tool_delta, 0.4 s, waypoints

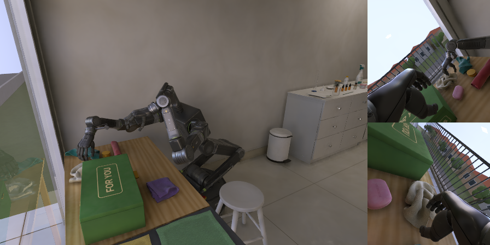R -585 659 1179, -1 100 -6, -19 -6 -98, 47, tips 15 16 124, 21 78 126, 4 78 125, -13 79 122, -28 81 109. L -280 447 1130, -37 93 -5, 92 37 11, 48, tips 15 -15 124, 21 -78 125, 4 -78 125, -12 -79 121, -28 -81 109. Base. Camera 1419, -1 35 94, 100 1 0

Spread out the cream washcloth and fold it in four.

R500499523500500500501t500500500i500500500m500500500r500500500l500499500 L500500500t500500500i500501500m500500500r500499500l500499500 B500500500
